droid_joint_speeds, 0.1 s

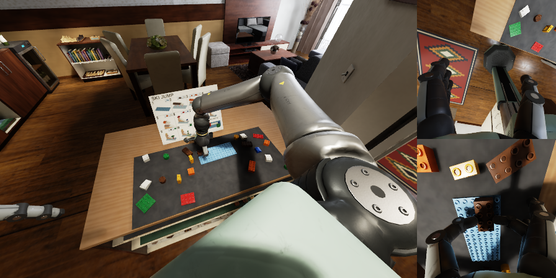R joints 95 40 -121 90 -61 5 152, 549 -279 43, -1 1 -100, 97 -22 -1, 24, tips 0 -24 130, 23 78 145, 0 18 130, -23 78 145. L joints -10 135 41 137 -66 46 -102, 351 251 384, 0 -1 -100, 0 -100 1, 126, tips 0 76 145, 23 -74 147, 0 -74 147, -23 -74 147. Torso joints 783. Base. Head -33 48. Camera 121 -43 688, 56 -36 -74, -54 -84 0

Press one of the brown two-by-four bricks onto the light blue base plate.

[-0.04, 0.00, 0.00, -0.03, 0.03, -0.02, -0.02, 0.92, 0.000, 0.000, 0.000, 0.000, 0.000, 0.000, 0.000, 0.000, 0.000, 0.000, 0.000, 0.000, 0.01, -0.01, 0.00, 0.01, 0.00, 0.00, 0.00, 0.00, 0.000, 0.000, 0.000, 0.000, 0.000, 0.000, 0.000, 0.000, 0.000, 0.000, 0.000, 0.000, 0.000, 0.000, 0.000, 0.00, 0.00, 0.00]
